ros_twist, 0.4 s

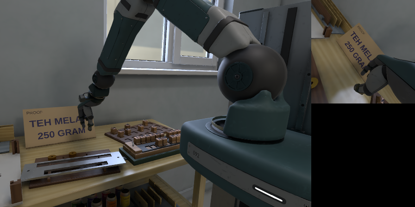R 188 -607 90, -4 -1 -100, 23 -97 0, 19, tips 15 23 124, 15 70 126, 6 44 74. Base. Camera 420 213 365, -56 -80 -20, -82 56 5

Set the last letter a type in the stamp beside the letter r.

twist: {linear: {x: 0.000, y: 0.000, z: 0.000}, angular: {x: 0.00, y: 0.00, z: 0.00}}
gripper: {position: 0.018}
thumb: {thumb_x: 0.000, thumb_y: 0.000, thumb_z: 0.000}
index: {index_x: 0.000, index_y: 0.000, index_z: 0.000}
middle: {middle_x: 0.000, middle_y: 0.000, middle_z: 0.000}
cmd_vel: {linear: {x: -0.120, y: 0.000}, angular: {z: 0.000}}
